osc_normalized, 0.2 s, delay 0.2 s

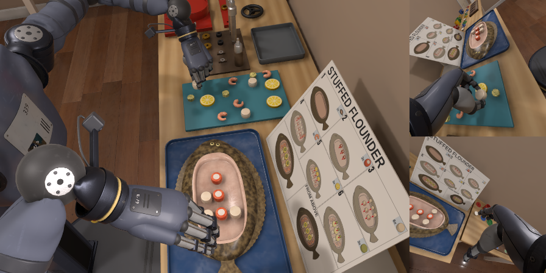R 458 -259 310, 0 0 -100, 100 0 0, 96, tips 15 -12 123, 21 106 124, 4 106 125, -13 107 122, -28 104 102. L 455 331 72, 0 0 -100, -41 91 0, 12, tips 15 -26 124, 15 -64 126, 7 -44 67, -10 -40 59, -21 -40 54. Base. Camera 565 -485 824, -9 62 -78, 99 0 -11

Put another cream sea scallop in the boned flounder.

[0.000, 0.000, 0.000, 0.000, 0.000, 0.000, -1.00, 0.000, 0.000, 0.000, 0.000, 0.000, 0.000, 0.000, 0.000, 0.000, 0.000, 0.000, 0.000, 0.000, 0.000, 0.000, 0.069, -0.277, 0.039, 0.004, 0.004, 0.006, 1.00, 0.000, 0.000, 0.000, 0.000, 0.000, 0.000, 0.000, 0.000, -0.010, 0.000, 0.000, 0.000, -0.001, -0.003, -0.007, 0.000, 0.000, 0.000]
